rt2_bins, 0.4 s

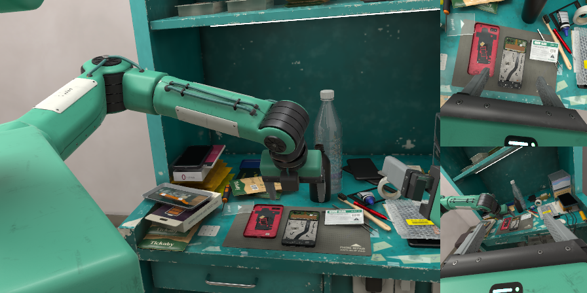R 515 -76 309, 52 85 -12, 81 -53 -24, 110. L 624 320 112, 38 35 -85, 69 -72 1, 88. Camera 96 -348 516, 45 83 -32, 86 -50 -9

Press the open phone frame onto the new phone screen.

0 128 128 128 128 128 128 0 124 124 135 128 128 128 50
